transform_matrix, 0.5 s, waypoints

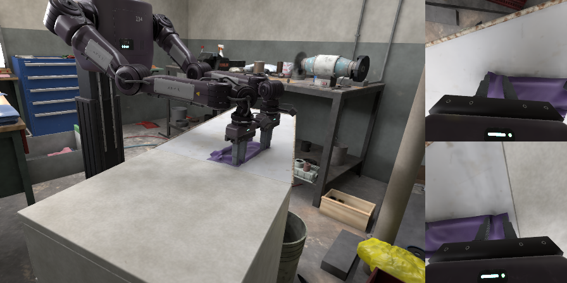R 643 -43 815, 0 0 -100, -11 -99 0, 28. L 665 142 815, 0 0 -100, -11 -99 0, 28. Base. Camera 969 -771 1160, -48 81 -34, 85 52 4
right matrix: 0.993 -0.114 0.002 0.643 -0.114 -0.993 -0.004 -0.043 0.002 0.004 -1.000 0.815; gripper: 0.028
left matrix: 0.993 -0.115 -0.002 0.665 -0.115 -0.993 0.004 0.142 -0.002 -0.004 -1.000 0.815; gripper: 0.028
base: 0.000 0.000 0.000

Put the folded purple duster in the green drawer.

right matrix: 0.994 -0.114 -0.001 0.644 -0.114 -0.994 0.000 -0.038 -0.001 0.000 -1.000 0.813; gripper: 0.021
left matrix: 0.993 -0.115 0.002 0.664 -0.115 -0.993 0.000 0.138 0.002 -0.001 -1.000 0.813; gripper: 0.021
